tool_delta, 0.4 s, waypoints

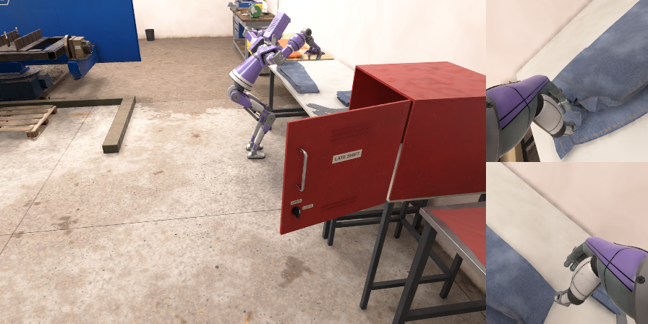R 576 669 2891, -8 100 -1, 97 8 23, 52, tips 15 13 125, 21 80 125, 4 80 125, -12 81 122. L 415 878 3754, -2 100 0, -98 -2 18, 24, tips 14 -27 125, 21 -67 125, 4 -67 125, -13 -67 122. Base. Camera 1742, 0 50 87, 100 0 0

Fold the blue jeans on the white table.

R500500500500500500501t500500500i500500500m500499500r500500500 L508501500498501465507t501504500i500496500m500496500r500496500
